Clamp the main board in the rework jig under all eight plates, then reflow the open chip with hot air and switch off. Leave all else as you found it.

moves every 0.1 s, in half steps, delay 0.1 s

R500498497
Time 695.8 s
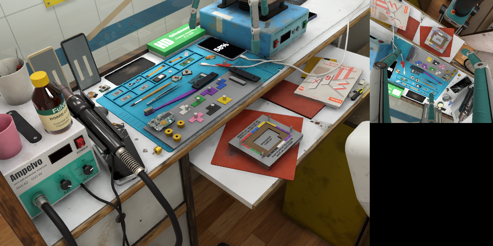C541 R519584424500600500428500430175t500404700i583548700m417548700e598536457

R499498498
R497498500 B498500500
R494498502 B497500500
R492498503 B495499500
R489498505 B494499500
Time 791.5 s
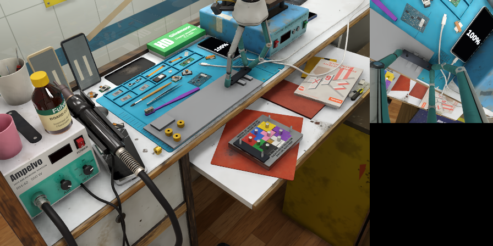C541 R531630460501599514565489575062t500405698i507504698m493506701e620564446

Rt500494498m500501500
Rt500498500
Rt500499501
Rt500498500
Rt500496499
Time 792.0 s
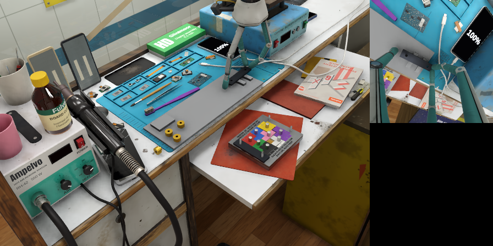C541 R531630460501599514565489575068t500396696i507504698m493507701e619564446

Rt500495498
Rt500497499
hold
Rt500501501
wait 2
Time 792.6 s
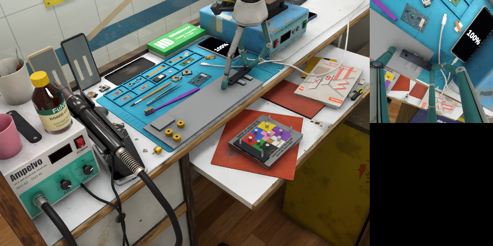C541 R531630460501599514565489575071t500392695i507504698m493507701e619564446

R506498505488504501500
R513498511478506501500
R512504514478506501500
R507510507
R500510497
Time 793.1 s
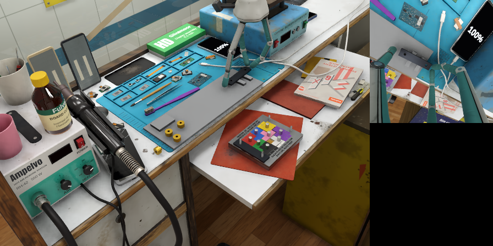C541 R532631462501600505567495574071t500392695i507504698m493507701e620566447

hold
R498502494
R498500494
hold
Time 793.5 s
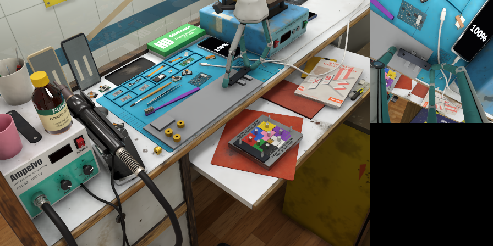C541 R532632461501600503567497574071t500392695i507504698m493507701e620567447

hold
hold
Rt500507503
Rt500506502
hold
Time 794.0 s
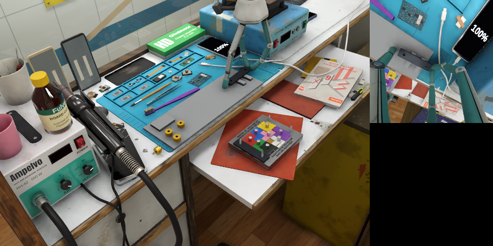C541 R532632461501600503567497574070t500394696i507504698m493507701e620567447

Rt500503500
Rt500504501
Rt500505501
Rt500507502
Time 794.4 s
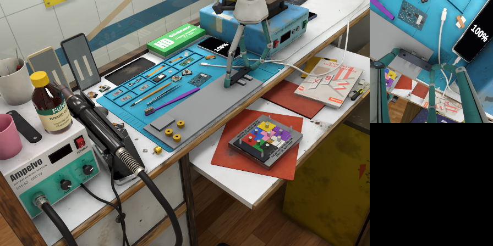C541 R532632461501600503567497574065t500400697i506504698m493507701e620567447

Rt500508502
Rt500510503
Rt500511503
Rt500512503
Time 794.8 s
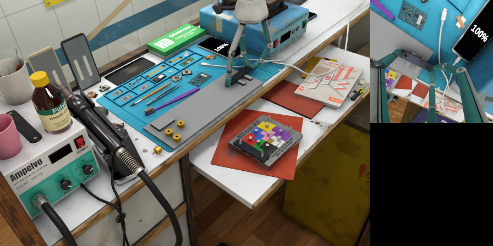C541 R532632461501600503567497574064t500405699i507507699m493508701e620567447

hold
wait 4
R502498499
hold
hold
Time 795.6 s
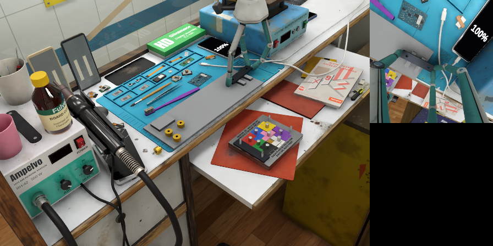C541 R532632461501600503567497574064t500408699i507509699m493510701e620567447

hold
hold
R502474486500498500500
R503452473500490500500
R508446453500472500500
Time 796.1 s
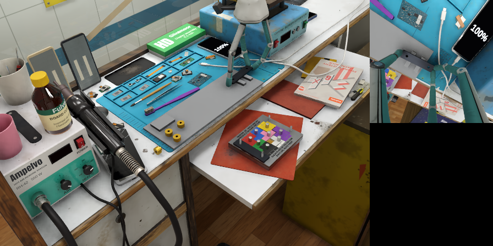C541 R533632461501600503567497574064t500408699i507509699m493510701e620567447

R511460436502450499500
R515480418500428497500
R516490405500414497500e516496501
R517494397499406498500
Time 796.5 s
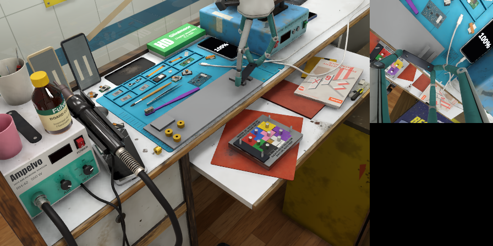C541 R534625452501600504548496588064t500408699i507509699m493510701e622564447

R519500393500402500500
R519516396499400498500
R516536405499400498500
R513558432499404498500e504538512
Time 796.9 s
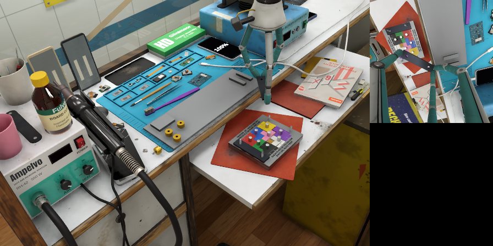C541 R536625437499600504501496600064t500408699i507509699m493510701e625564447

R508574460497410500500e506542513
R504578482497422500500e506546513
R501572492499438498500
R499548496500460500500
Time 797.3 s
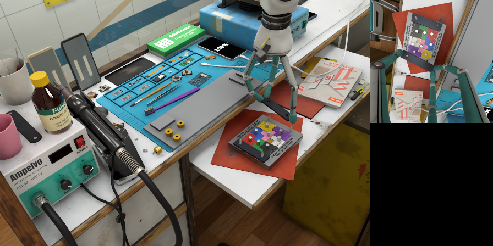C541 R538637427498600503445496583064t500408699i507509699m493510701e625570449

hold
hold
hold
hold
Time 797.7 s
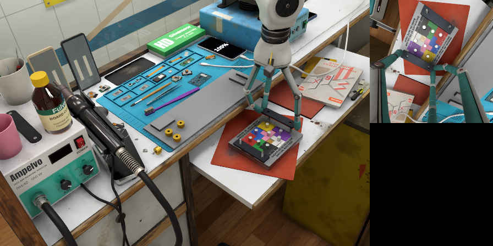C541 R538643426497600502431496572064t500408699i507509699m493510701e625573450

R504502495
R507504493499500498500
R507506493
R504506495
R500506497
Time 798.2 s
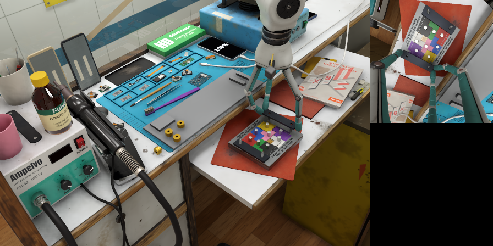C541 R539644426498600502431497572064t500408699i507509699m493510701e626574450

R500504497
R500502497
hold
hold
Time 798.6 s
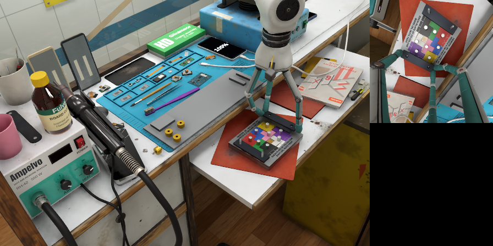C541 R539645426498600502431497572064t500408699i507509699m493510701e626575450

hold
R499502498
R499506498
R500510497
R500510497
